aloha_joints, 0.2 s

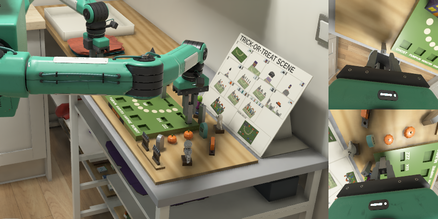R joints 90 9 -99 69 -87 82 -45, 673 17 880, 1 -2 -100, -97 -26 0, 17. L joints 112 79 -118 137 88 -83 87, 380 342 911, 0 0 -100, 49 -87 0, 36. Torso joints 582. Base. Camera 294 -1576 1709, 16 88 -45, 99 -16 5
[1.950, 1.375, -2.052, 2.394, 1.538, -1.442, 1.519, 0.33, 1.576, 0.150, -1.723, 1.206, -1.527, 1.438, -0.782, 0.16, 0.582, 0.000, 0.000, 0.000]

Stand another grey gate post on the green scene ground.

[1.950, 1.375, -2.052, 2.394, 1.538, -1.442, 1.519, 0.33, 1.569, 0.149, -1.726, 1.205, -1.532, 1.432, -0.782, 0.00, 0.582, 0.000, 0.000, 0.000]
